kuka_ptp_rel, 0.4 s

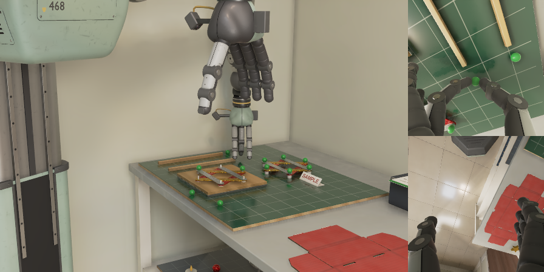R joints 120 11 -114 97 -69 27 84, 513 -21 357, 0 0 -100, 0 100 0, 126, tips 0 -75 145, 23 74 147, 0 74 147, -23 74 147. L joints 120 72 128 86 23 11 52, 73 707 43, 0 1 -100, -57 82 1, 10, tips 0 14 145, 23 -92 137, 0 -14 147, -23 -92 137. Torso joints 880. Base. Camera 948 -688 487, -58 78 -24, 81 59 0

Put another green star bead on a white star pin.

R: PTP_REL {A1 -0.03, A2 0.09, A3 -0.05, A4 -0.01, A5 0.04, A6 -0.02, A7 -0.09}
L: PTP_REL {A1 1.41, A2 -2.38, A3 -2.65, A4 3.50, A5 1.28, A6 -1.60, A7 2.97}
L: GRIP(0.3)
